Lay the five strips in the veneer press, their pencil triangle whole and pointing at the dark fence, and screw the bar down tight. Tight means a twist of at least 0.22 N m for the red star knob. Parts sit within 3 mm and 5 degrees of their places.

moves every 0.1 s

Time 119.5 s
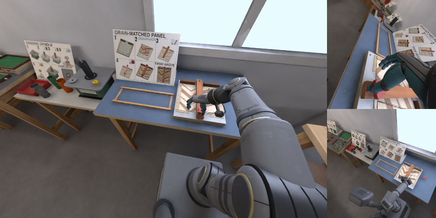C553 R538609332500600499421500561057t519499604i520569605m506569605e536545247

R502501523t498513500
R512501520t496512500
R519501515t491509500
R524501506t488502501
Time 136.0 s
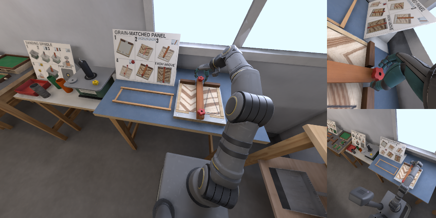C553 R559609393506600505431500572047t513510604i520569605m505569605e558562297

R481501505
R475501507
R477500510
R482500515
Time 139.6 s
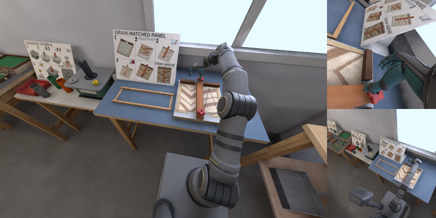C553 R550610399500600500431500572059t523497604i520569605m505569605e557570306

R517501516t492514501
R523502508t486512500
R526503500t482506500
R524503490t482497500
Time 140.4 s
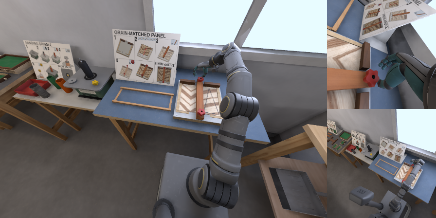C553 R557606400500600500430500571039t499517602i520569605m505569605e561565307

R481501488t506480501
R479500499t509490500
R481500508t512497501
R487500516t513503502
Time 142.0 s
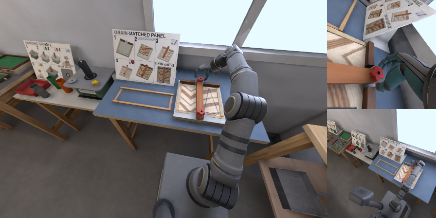C553 R559606396500600500430500571048t501509603i520569605m505569605e562562303

Rt509496501
Rt510508502
Rt508512502
hold
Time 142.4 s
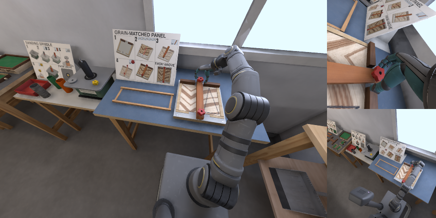C553 R559610393500600500430500572052t510504604i520569605m505569605e561565300

hold
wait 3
R500499501
R500498502499502500500
R500498502499515500500
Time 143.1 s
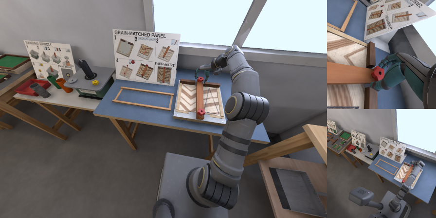C553 R559610393500600500431500572047t512509605i520569605m505569605e561565300

R501498501500527500500
R500498499500526500500
hold
hold
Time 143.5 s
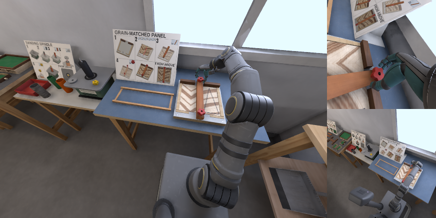C553 R559610393500600499451500587047t512509605i520569605m505569605e557560296

Rt500502500i500497500m500497500
Rt500507500i500492500m500491500
Rt500511500i500488500m500488500
Rt500511500i500488500m500488500
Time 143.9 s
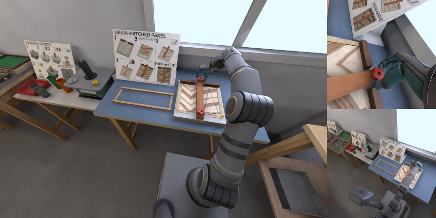C553 R559610393500600499452500588035t512514605i520562605m505562605e557560296

Rt500504500i500495500m500494500
R501500500t501506498i500498499m500497498
Rt502518495i499493497m500493496
Rt503530490i498487496m499487494
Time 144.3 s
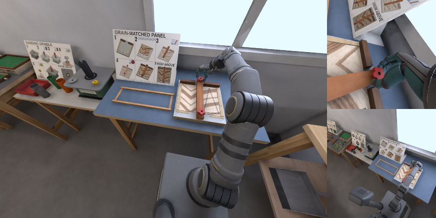C553 R560610393500600499452501588031t513516604i520560605m505560605e557560296

R501499500500503500500t503531490i498485496m499486495
R500499500500520500500i498484496m499485495
R500499500500538499500t504530490
R500500500500552499500t503528491i498486496m500487495
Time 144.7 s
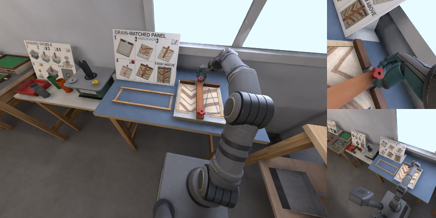C553 R559610393500600499476501597029t512517604i520559605m505559605e554557293

R500500500500558499500t504529490i498485496m500486495
R500500500501561500500t505531489m500485494e457496496
R500499500502558499500
R500498500502542499500
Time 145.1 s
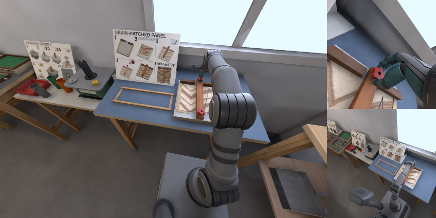C553 R560610393499600499533501594029t511517604i521559605m505559605e541555291

R500498501501524499500
hold
hold
hold
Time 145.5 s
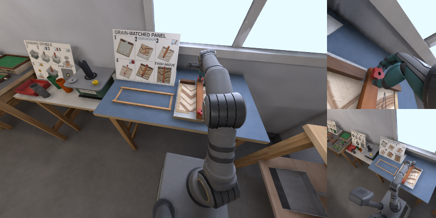C553 R560610393500600500552500585029t510517604i521558605m505559605e537556292

R500499500
Rt508531489i497485495
hold
hold
R500499500500516500500
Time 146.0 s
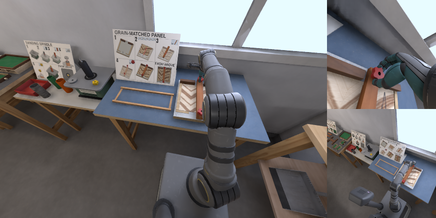C553 R560610393500600500552500585029t511517604i520559605m505559605e537556292

R500499501500532500500
R500499501500545499500
R500499501500550499500
R500499501500551499500
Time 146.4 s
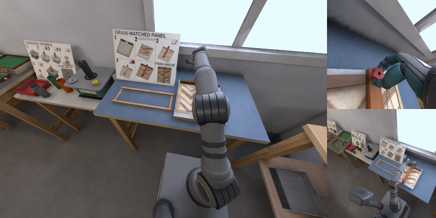C553 R560610393500600499582501557029t511517604i520559605m505559605e531562298

R500499501501549499500
R500499500501535499500
R500499500500520499500
R500499499t510532489
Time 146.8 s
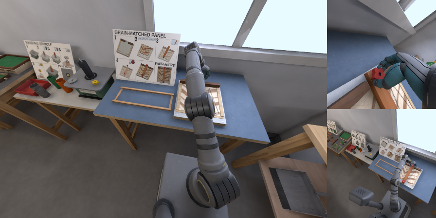C553 R559606396500600500598500519029t509517604i520558605m505559605e531569311

hold
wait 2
Rt506517496i499493498m499492497
Rt499500500i500499500m500499500
Rt500499500i500501500m500501500
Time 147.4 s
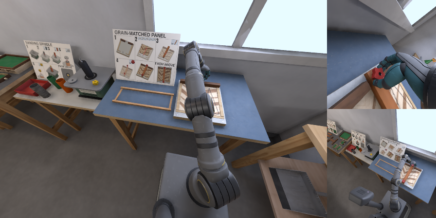C553 R560610393500600500599500516031t509516604i521559605m505561605e531575309

Rt500498500i500501500m500501500
Rt501498500i500502500m500501500
Rt501498500i499502500m500502500
Rt502493500i499509500m500508499
Rt503493500i499511500m500510499
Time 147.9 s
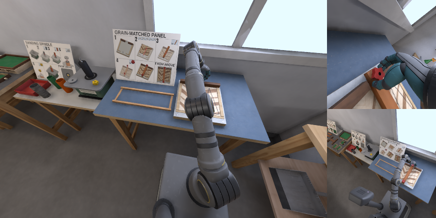C553 R560610393500600499599500515039t509512604i520563605m506564606e531575309

Ri500508500m500507500
Rt502498500i500503500m500502500
hold
hold
R501499500500489500500
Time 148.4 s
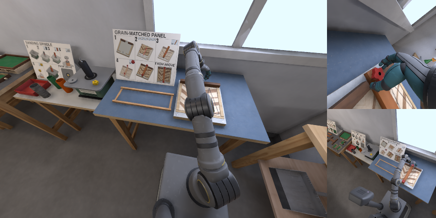C553 R560610393500600499599500515051t512507604i520571605m506571605e531575309

R501499500500470501500
R501499500500452501500
R501500499500440501500
R500501499500434500500
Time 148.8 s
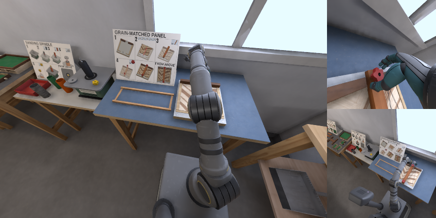C553 R560610394500600499588501548051t512507604i520571605m506571605e532563299

R499500499501431500500
R500499499501431500500
R501497500502431501500
R501497500502431501500
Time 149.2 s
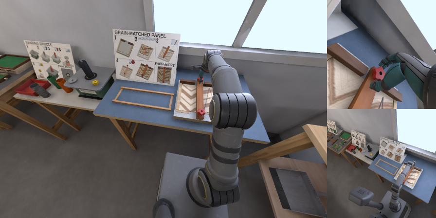C553 R559611393500600497520503598051t512507604i520571605m506571605e544555291

R502496501502430501500
R502497501502430502500
R502497501502432502500
R502498501501439503500
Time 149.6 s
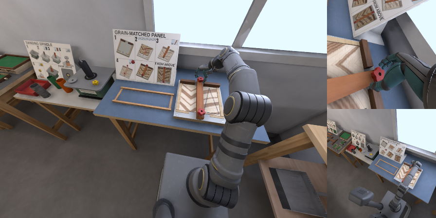C553 R559610393502600498445502584051t512507604i520571605m506571605e557562298

R502498500501458502500
R503500499500477502500
hold
Rt500504500i500497500m500497500
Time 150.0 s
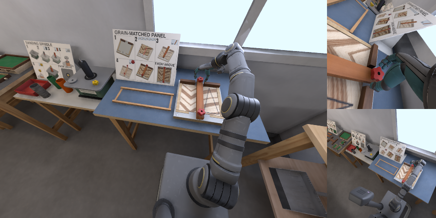C553 R559610393501600500419501558051t512507604i520571605m506571605e563572306

Rt500510500i500491500m500491500
Rt500513500i500488500m500488500
Rt500512500i500488500m500488500
Rt500507500i500495500m500495500
